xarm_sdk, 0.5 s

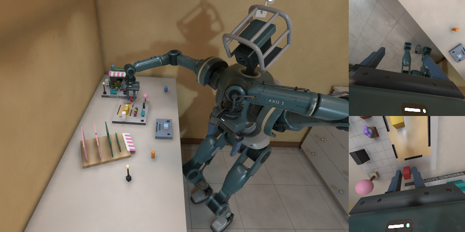R 372 -594 824, -1 0 -100, 85 -52 0, 29. L 360 211 1110, 0 0 -100, 0 -100 0, 110. Base. Camera 822 569 1624, -46 -65 -60, -85 53 7
right.set_servo_cartesian([371.5, -594.3, 823.8, -179.7, 0.3, 58.4])
right.set_gripper_position(226)
left.set_servo_cartesian([359.7, 210.9, 1109.9, -180.0, 0.0, 0.1])
left.set_gripper_position(850)
base.move(0.0, 0.0, 0.0)

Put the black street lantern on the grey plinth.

right.set_servo_cartesian([371.5, -594.7, 917.1, -179.7, 0.2, 58.4])
left.set_servo_cartesian([359.5, 211.2, 1109.9, -180.0, 0.0, 0.1])
base.move(0.0, 0.1, 0.0)
